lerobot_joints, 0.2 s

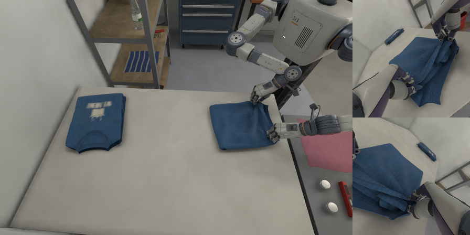R joints 73 -9 -98 102 41 -115 127, 396 121 847, 5 -2 -100, 93 -36 5, 2, tips 14 39 125, 21 55 126, 4 56 127, -13 48 122, -27 49 109. L joints 62 85 -84 115 96 -32 -20, 456 314 842, 2 -12 -99, -75 66 -9, 1, tips 15 -42 125, 21 -57 127, 4 -59 125, -12 -51 122, -27 -52 110. Torso joints 649. Base. Camera 1064 439 1641, -24 -48 -84, -88 48 -2
{"right_j1.pos": 72.9, "right_j2.pos": -8.7, "right_j3.pos": -97.7, "right_j4.pos": 102.3, "right_j5.pos": 41.3, "right_j6.pos": -115.4, "right_j7.pos": 126.8, "right_grip.pos": 2, "right_thumb_x.pos": 14.4, "right_thumb_y.pos": 38.6, "right_thumb_z.pos": 124.9, "right_index_x.pos": 21.1, "right_index_y.pos": 55.1, "right_index_z.pos": 126.1, "right_middle_x.pos": 3.5, "right_middle_y.pos": 56.0, "right_middle_z.pos": 126.9, "right_ring_x.pos": -13.0, "right_ring_y.pos": 47.7, "right_ring_z.pos": 121.9, "right_little_x.pos": -27.2, "right_little_y.pos": 49.2, "right_little_z.pos": 109.3, "left_j1.pos": 62.4, "left_j2.pos": 84.6, "left_j3.pos": -83.8, "left_j4.pos": 115.1, "left_j5.pos": 96.2, "left_j6.pos": -31.6, "left_j7.pos": -19.6, "left_grip.pos": 1, "left_thumb_x.pos": 15.3, "left_thumb_y.pos": -41.8, "left_thumb_z.pos": 124.9, "left_index_x.pos": 20.5, "left_index_y.pos": -57.2, "left_index_z.pos": 126.7, "left_middle_x.pos": 4.2, "left_middle_y.pos": -58.5, "left_middle_z.pos": 125.0, "left_ring_x.pos": -12.5, "left_ring_y.pos": -51.3, "left_ring_z.pos": 121.8, "left_little_x.pos": -27.2, "left_little_y.pos": -52.4, "left_little_z.pos": 109.6, "t1.pos": 649.4, "forward.pos": 0.0, "left.pos": 0.0, "turn_left.pos": 0.0}

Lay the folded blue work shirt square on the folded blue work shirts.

{"right_j1.pos": 72.9, "right_j2.pos": -8.7, "right_j3.pos": -97.7, "right_j4.pos": 102.4, "right_j5.pos": 41.3, "right_j6.pos": -115.4, "right_j7.pos": 126.8, "right_grip.pos": 0, "right_thumb_x.pos": 20.5, "right_thumb_y.pos": 81.3, "right_thumb_z.pos": 100.8, "right_index_x.pos": 19.3, "right_index_y.pos": 31.1, "right_index_z.pos": 114.5, "right_middle_x.pos": 4.5, "right_middle_y.pos": 40.6, "right_middle_z.pos": 118.6, "right_ring_x.pos": -12.9, "right_ring_y.pos": 47.4, "right_ring_z.pos": 121.8, "right_little_x.pos": -27.0, "right_little_y.pos": 49.2, "right_little_z.pos": 109.3, "left_j1.pos": 62.2, "left_j2.pos": 84.5, "left_j3.pos": -83.9, "left_j4.pos": 115.2, "left_j5.pos": 95.9, "left_j6.pos": -31.1, "left_j7.pos": -19.4, "left_grip.pos": 0, "left_thumb_x.pos": 20.5, "left_thumb_y.pos": -82.5, "left_thumb_z.pos": 101.3, "left_index_x.pos": 19.4, "left_index_y.pos": -31.5, "left_index_z.pos": 114.6, "left_middle_x.pos": 4.9, "left_middle_y.pos": -48.3, "left_middle_z.pos": 120.3, "left_ring_x.pos": -12.4, "left_ring_y.pos": -50.7, "left_ring_z.pos": 121.4, "left_little_x.pos": -27.0, "left_little_y.pos": -53.2, "left_little_z.pos": 109.6, "t1.pos": 649.3, "forward.pos": 0.0, "left.pos": 0.0, "turn_left.pos": 0.0}
